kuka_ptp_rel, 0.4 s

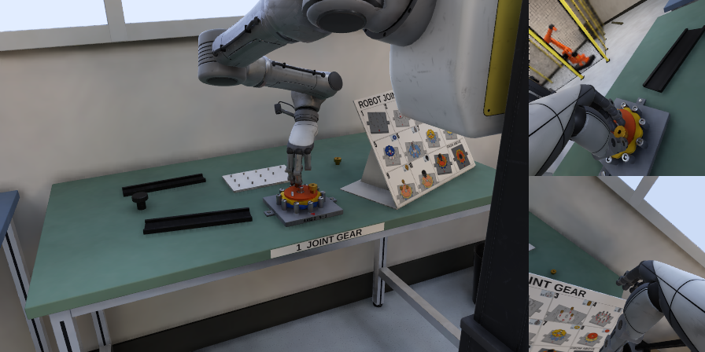R joints 46 89 -37 115 -108 66 -137, 559 -359 353, 0 0 -100, 100 0 0, 104, tips 9 -10 133, 25 112 135, 7 113 135, -11 113 131. L joints 68 28 -85 88 96 -102 -139, 533 115 75, 0 0 -100, 83 -56 0, 19, tips 16 -33 134, 26 -68 136, 7 -69 135, -11 -47 60. Torso joints 882. Base. Camera -458 552 514, 88 -30 -37, -35 -94 -5

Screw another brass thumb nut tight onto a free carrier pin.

R: PTP_REL {A1 0.27, A2 -0.19, A3 -0.02, A4 0.04, A5 -0.08, A6 0.35, A7 0.12}
L: PTP_REL {A1 -3.32, A2 5.03, A3 6.99, A4 -2.55, A5 9.37, A6 9.00, A7 22.58}
L: GRIP(23.8)
L: SET_thumb({thumb_x -0.4, thumb_y 3.2, thumb_z 0.3})
L: SET_index({index_x -0.7, index_y -4.4, index_z 0.9})
L: SET_middle({middle_x -0.1, middle_y -4.4, middle_z 0.4})
